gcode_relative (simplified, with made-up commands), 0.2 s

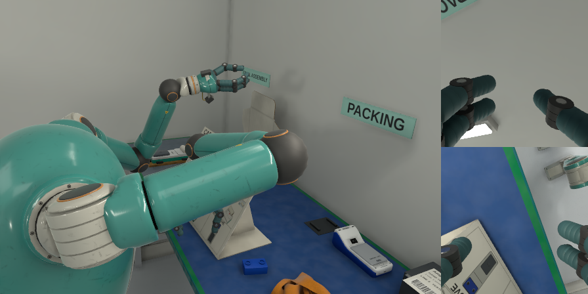R 331 41 119, -1 1 -100, -94 33 1, 76, tips 0 -47 146, 12 46 147, -12 46 147. L 568 279 492, 95 -19 23, 7 89 46, 33, tips 0 26 146, 12 -24 147, -12 -25 147. Base. Camera 41 -706 659, 40 85 -35, 91 -41 4

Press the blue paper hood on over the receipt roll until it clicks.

T1 G91 G1 X36.0 Y-31.3 Z-10.2 A0.1 B0.1 C0.9 S76.6
T2 G91 G1 X0.0 Y0.0 Z0.0 A0.0 B0.0 C0.0 S32.9
